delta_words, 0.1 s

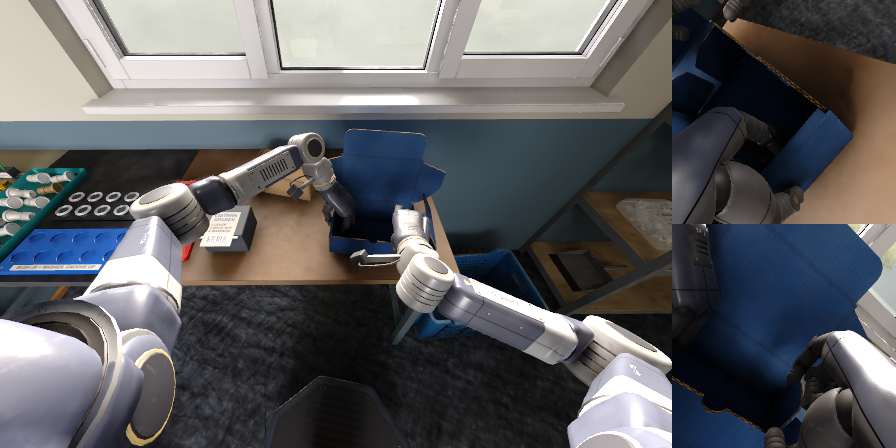R 146 474 364, 7 89 45, 12 -46 88, 26, tips 15 18 112, 16 74 111, 6 44 68, -10 41 61, -21 40 55. L -2 540 446, -14 99 7, -91 -16 39, 10, tips 16 -35 123, 24 -62 125, 6 -58 123, -10 -42 59, -22 -41 53. Base. Head 10 50. Camera 574, 0 77 64, 100 0 0

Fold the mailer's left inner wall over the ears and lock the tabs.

R left 53 up 1 near 5 tipnear 4 tipleft 1 open 8t500495497i499506499m500500506r499501504l500500503 L right 1 down 3 tipaway 0 close 10t503469485i497516494m499510495r500500498l501500499 B500500500 E500500
